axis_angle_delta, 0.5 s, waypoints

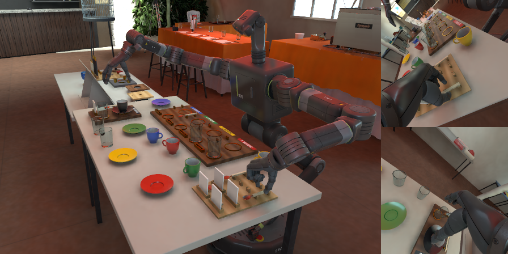R 621 -356 227, 0 0 -100, 100 0 0, 96, tips 15 -12 123, 21 106 124, 4 106 125, -13 107 122, -28 104 102. L 377 474 49, 0 -1 -100, -4 100 -1, 12, tips 15 -28 124, 15 -66 125, 7 -44 74, -10 -40 66, -21 -39 59. Base. Camera 965 1096 622, -42 -81 -40, -89 45 1

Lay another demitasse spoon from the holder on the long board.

right position: 0.0 0.0 0.0; rotation: 0.95 0.32 0.00 0.1
left position: 0.0 0.0 -1.5; rotation: 1.00 -0.02 -0.03 0.5; gripper: 0.1; thumb: 0.0 -0.8 0.0; index: 0.1 0.9 0.0; middle: 0.0 0.0 -0.1; ring: 0.0 0.0 0.0; little: 0.1 0.0 0.0
